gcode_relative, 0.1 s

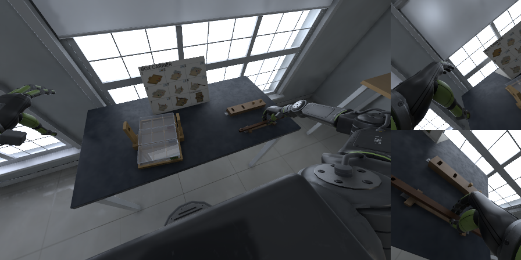R 437 -619 40, 0 1 -100, 100 1 0, 11, tips 15 32 124, 23 58 126, 6 58 125, -10 40 63, -21 40 57. L 521 308 357, 56 -12 -82, -80 17 -57, 96, tips 15 20 118, 21 -114 120, 4 -114 121, -13 -115 117, -28 -112 97. Base. Camera 91 -26 660, 56 -20 -81, -34 -94 0

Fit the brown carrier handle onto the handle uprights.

T1 G91 G1 X1.1 Y8.2 Z9.5 A0.0 B0.0 C-0.5 S0.0
T1 M100 (index) -0.4 -0.9 0.0
T1 M100 (ring) 0.0 -0.1 -0.9
T1 M100 (little) -0.1 0.0 -1.2
